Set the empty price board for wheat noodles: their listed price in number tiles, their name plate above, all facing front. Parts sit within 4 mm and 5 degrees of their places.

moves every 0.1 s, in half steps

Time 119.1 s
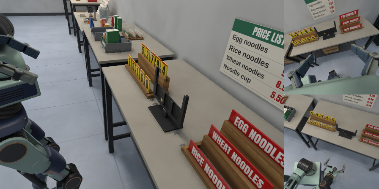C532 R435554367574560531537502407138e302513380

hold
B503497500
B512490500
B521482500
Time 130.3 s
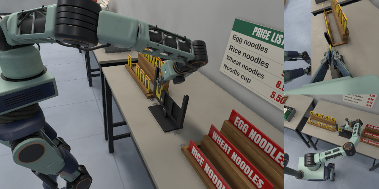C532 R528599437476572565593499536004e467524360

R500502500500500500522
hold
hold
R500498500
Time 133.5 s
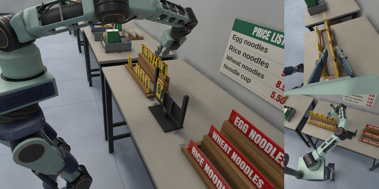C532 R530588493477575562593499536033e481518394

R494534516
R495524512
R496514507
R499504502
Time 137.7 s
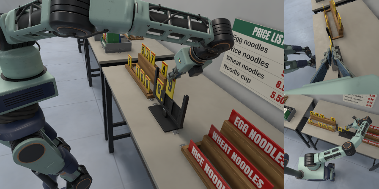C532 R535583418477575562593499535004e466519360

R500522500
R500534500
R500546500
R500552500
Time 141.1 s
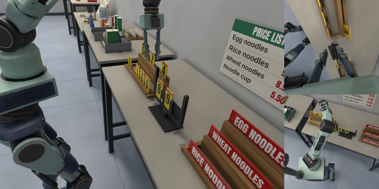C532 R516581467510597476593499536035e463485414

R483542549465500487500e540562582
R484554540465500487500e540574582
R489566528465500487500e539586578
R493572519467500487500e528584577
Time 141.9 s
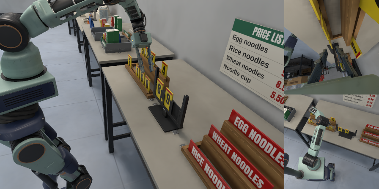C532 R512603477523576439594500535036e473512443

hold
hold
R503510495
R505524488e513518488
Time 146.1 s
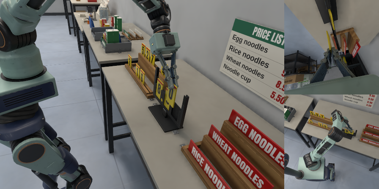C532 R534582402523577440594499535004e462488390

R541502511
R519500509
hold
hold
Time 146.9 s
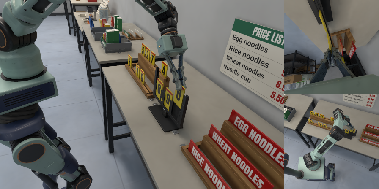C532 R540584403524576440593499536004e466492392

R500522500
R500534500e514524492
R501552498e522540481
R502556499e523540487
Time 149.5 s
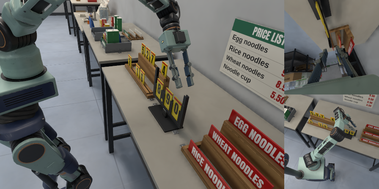C532 R543576400525574438593499536036e465492389

R558468425495502497500
R565496415495500497500
R565514415495500497500
R564534417495500497500
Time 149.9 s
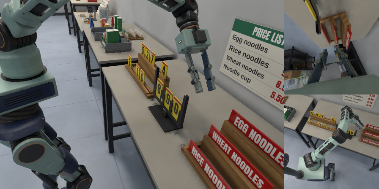C532 R556572382525572436594499535036e467496385

R559552423495498497500e531564470
R554566428495498497500
R550574436495500497500
R546574443
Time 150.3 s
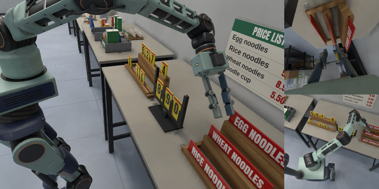C532 R568585366525570433594499535036e473511380

R541572449497498497500
R532556460497498497500
R523536477
R512520490
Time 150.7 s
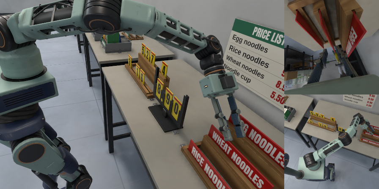C532 R576597357526569432594499535036e478522380

R503508497
hold
hold
R502512493
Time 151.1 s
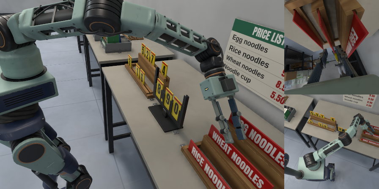C532 R576598357527569432594498535036e478522380

R506528484
R510542476
R511546474498500501497
R508540477
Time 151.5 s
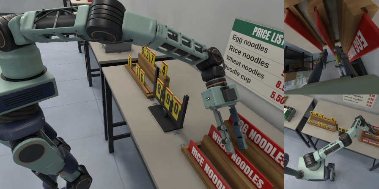C532 R578606352526568432594499535034e479528380

R506530484
R504516491
hold
hold
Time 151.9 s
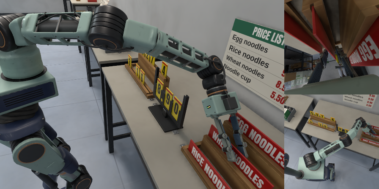C532 R579610350526568432594499535032e480532380

R500500500502500499467
R500500500
hold
hold
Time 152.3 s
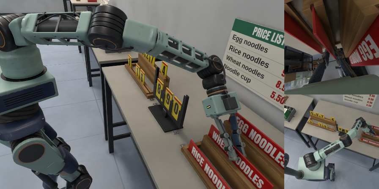C532 R579610350526569432594499535014e480532380

hold
hold
hold
hold
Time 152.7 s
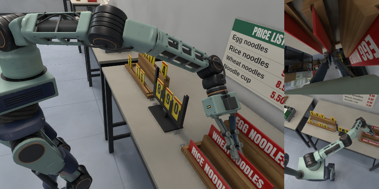C532 R579610350526569432594499535004e480532380

hold
hold
R500482500
R500460500
R497440503
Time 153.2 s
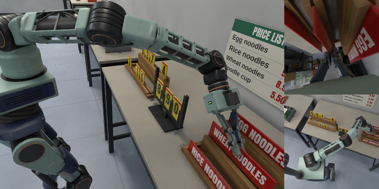C532 R579604350527569432594498535004e479529379

R492428509
R485416521
R477410536
R472410548498500501500
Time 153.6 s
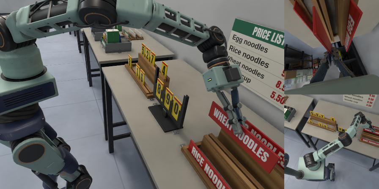C532 R575586356527568432593498536004e475517378

R467416553
R460426563
R452442572
R446460580e479448523
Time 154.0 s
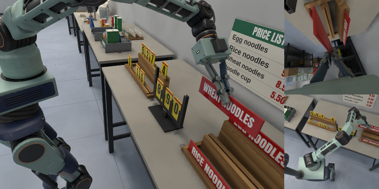C532 R565571371528568432593498536004e470504381

R443476585e482456526
R442490587e487466527
R440498590
R440500594
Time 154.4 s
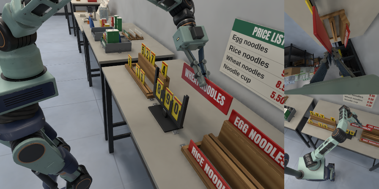C532 R552569390527568432593499536004e467495386

R441502592
R442504589502500501500
R444504589
R446510588
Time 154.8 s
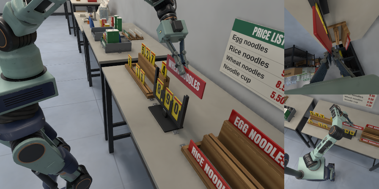C532 R539569409528568432593499536004e466492393

R455516582501502502500
R469518561
R482516538
R490510517
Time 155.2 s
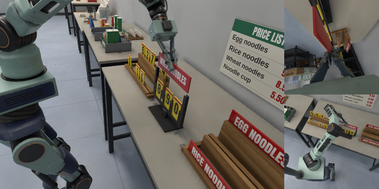C532 R533573421526569432593499536004e469493400

R497504505
hold
hold
R502506499
R502514499501500502500
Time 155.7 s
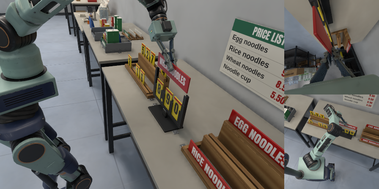C532 R533573421526569432593499535004e469494401

R502518499
R500516500
R500514500
R500514500
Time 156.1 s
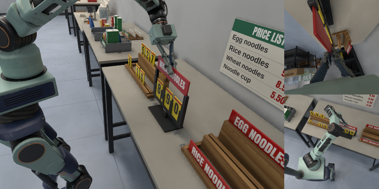C532 R533577421526569432594500535004e471496401

hold
hold
hold
R500512500
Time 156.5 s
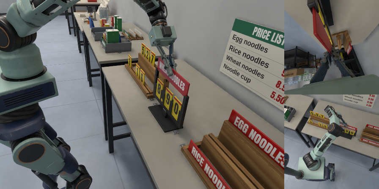C532 R533578421526569432593500536004e471496401

R500524500
R500530500
R500528500
R500522500501500502500
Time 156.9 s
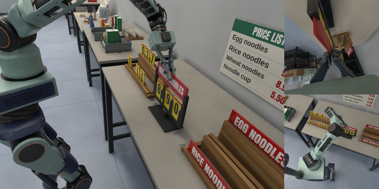C532 R533584421525569432594500535004e473499401

R500516500
hold
hold
hold
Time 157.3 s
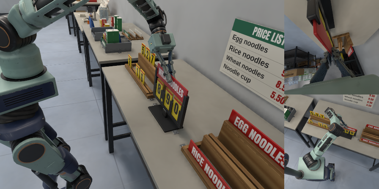C532 R533586421525569432594501535004e474500402

R500502500502500501522
hold
hold
R500500500500500500500
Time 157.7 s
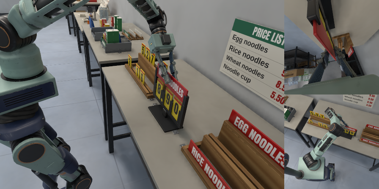C532 R533586421525569432593501535028e473500401

hold
hold
hold
hold
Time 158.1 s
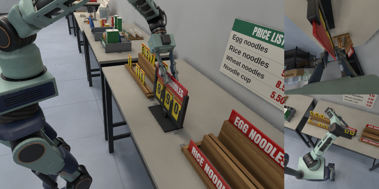C532 R533586421525569432593501535028e474500401

R499480504500500500503
R496458509500500500513
R488432516
R480416516500500500540
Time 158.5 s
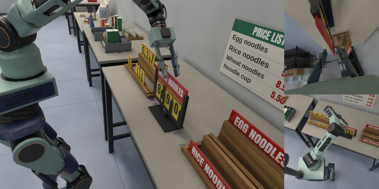C532 R532577423525569432593501536041e471496402

R455414504500500500540
R431424491500500500540
R420434483500500500540
R422444481500502500540
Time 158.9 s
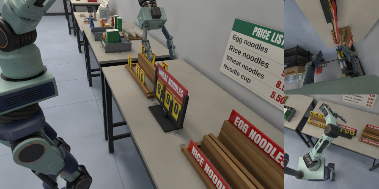C532 R519561422526569433593500537086e459483398

R439460484499502502540
R459474489499502502538
R480488495
hold
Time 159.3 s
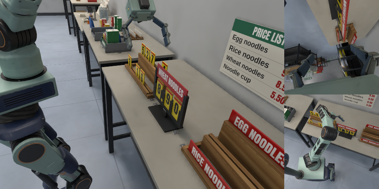C532 R510554420526569432593501536138e451476395

hold
hold
hold
hold
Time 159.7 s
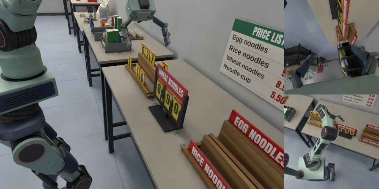C532 R510554420525569432593501536138e451476396

hold
hold
hold
hold
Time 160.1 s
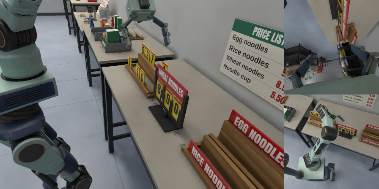C532 R510554420525569432593501536138e451476396

hold
hold
hold
hold
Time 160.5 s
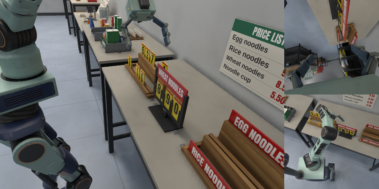C532 R510554420525569432593501536138e451476396

done
